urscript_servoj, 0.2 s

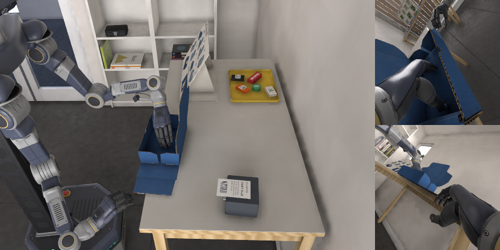R joints 17 5 52 63 88 -105 -112, 389 -309 763, 70 51 -49, 40 29 87, 34, tips 15 22 125, 21 71 125, 4 72 125, -13 72 122, -28 74 109. L joints -11 42 -4 60 39 -86 -85, 556 -19 814, 22 -5 -97, 15 99 -2, 96, tips 15 13 122, 21 -103 125, 4 -107 125, -13 -107 122, -28 -104 102. Torso joints 548. Base. Camera 600 -1073 1768, 4 76 -65, 99 -10 -5
servoj([0.2955, 0.0863, 0.9023, 1.1058, 1.5275, -1.8277, -1.9623]) # right
rq_move(164) # right
set_thumb([0.015, 0.022, 0.125]) # right
set_index([0.021, 0.071, 0.125]) # right
set_middle([0.004, 0.072, 0.125]) # right
set_ring([-0.013, 0.072, 0.122]) # right
set_little([-0.028, 0.074, 0.109]) # right
servoj([-0.1936, 0.7387, -0.0653, 1.0508, 0.6876, -1.5037, -1.4922]) # left
rq_move(0) # left
set_thumb([0.015, 0.013, 0.122]) # left
set_index([0.021, -0.103, 0.125]) # left
set_middle([0.004, -0.107, 0.125]) # left
set_ring([-0.013, -0.107, 0.122]) # left
set_little([-0.028, -0.104, 0.102]) # left
set_torso([0.548])
set_base([0.000, 0.000, 0.0000])

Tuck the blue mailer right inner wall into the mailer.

servoj([0.2930, 0.1395, 0.8886, 1.0420, 1.4869, -1.7966, -1.9918]) # right
set_thumb([0.015, 0.022, 0.124]) # right
set_index([0.021, 0.071, 0.126]) # right
servoj([-0.1955, 0.7305, -0.0683, 1.0259, 0.6814, -1.4886, -1.5046]) # left
rq_move(21) # left
set_thumb([0.018, 0.008, 0.123]) # left
set_index([0.023, -0.091, 0.128]) # left
set_little([-0.029, -0.104, 0.102]) # left
set_base([0.000, 0.000, 0.0002])
